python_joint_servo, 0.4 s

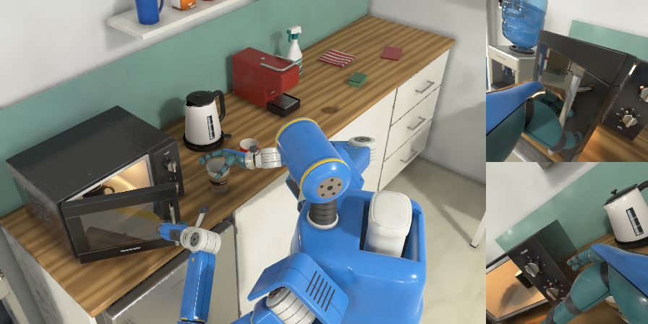R joints -36 69 24 134 21 -22 133, 485 -360 1070, 69 68 -27, 70 -71 0, 96, tips 15 -12 123, 21 106 124, 4 106 126. L joints 41 25 -47 125 10 -75 114, 520 -103 1037, 25 -80 -54, -95 -30 0, 29, tips 15 -25 125, 21 -69 125, 5 -69 125. Torso joints 610. Base. Camera -8 920 2171, 22 -75 -62, -97 -26 -3
right.servo_j([-0.632, 1.212, 0.412, 2.347, 0.373, -0.385, 2.316])
right.gripper.move(0.096)
right.move_thumb(0.015, -0.012, 0.123)
right.move_index(0.021, 0.106, 0.124)
right.move_middle(0.004, 0.106, 0.126)
left.servo_j([0.724, 0.438, -0.822, 2.181, 0.166, -1.311, 1.994])
left.gripper.move(0.029)
left.move_thumb(0.015, -0.025, 0.125)
left.move_index(0.021, -0.069, 0.125)
left.move_middle(0.005, -0.069, 0.125)
torso.move(0.610)
base.move(0.000, 0.000, 0.000)

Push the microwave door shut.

right.servo_j([-0.687, 1.225, 0.468, 2.326, 0.408, -0.345, 2.307])
right.move_index(0.021, 0.106, 0.125)
left.servo_j([0.916, 0.119, -0.920, 1.793, -0.090, -1.470, 2.196])
left.move_index(0.021, -0.070, 0.125)
torso.move(0.609)
